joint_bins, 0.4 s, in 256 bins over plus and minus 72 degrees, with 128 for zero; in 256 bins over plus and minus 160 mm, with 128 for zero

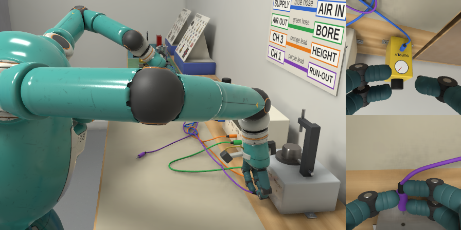R joints 99 60 -91 83 94 -67 -46, 585 -232 41, 16 2 -99, -2 100 1, 5, tips 0 -13 130, 12 8 131, -12 10 132. L joints 66 105 -52 138 51 -68 -6, 467 384 173, 70 23 -68, -28 96 4, 23, tips 0 20 129, 12 -20 131, -12 -19 130. Torso joints 462. Base. Camera 272 -952 512, 13 93 -34, 99 -13 2

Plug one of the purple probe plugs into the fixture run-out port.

127 133 127 139 114 137 142 0 128 128 128 128 128 128 128 128 128 128 128 128 128 128 128 128 46 128 128 128 128 128 128 128 128 128 128 128 128 128
